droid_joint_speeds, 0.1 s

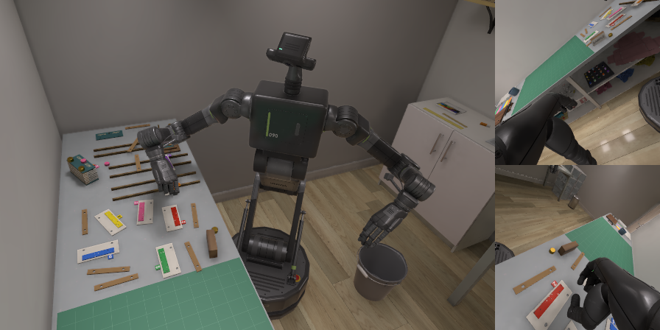R joints -7 52 27 117 84 -91 -36, 327 -381 963, 0 0 -100, 64 77 0, 9, tips 18 30 106, 18 64 108, 6 44 75, -10 40 66, -21 39 60. L joints -10 57 26 117 87 -85 -35, 329 380 964, 0 0 -100, -65 76 1, 96, tips 15 12 123, 21 -106 124, 4 -106 125, -13 -107 122, -28 -104 102. Torso joints 334. Base. Camera 1170 61 1811, -78 -14 -61, -22 97 6

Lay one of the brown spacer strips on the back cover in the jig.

[-0.09, -0.04, 0.13, 0.08, 0.02, -0.03, -0.01, 0.90, 0.000, 0.000, 0.000, 0.000, 0.000, 0.000, 0.000, 0.000, 0.000, 0.000, 0.000, 0.000, 0.000, 0.000, 0.000, -0.10, -0.05, 0.14, 0.08, 0.01, -0.04, 0.00, 0.00, 0.000, 0.000, 0.000, 0.000, 0.000, 0.000, 0.000, 0.000, 0.000, 0.000, 0.000, 0.000, 0.000, 0.000, 0.000, 0.000, 0.211, -0.080, 0.27]
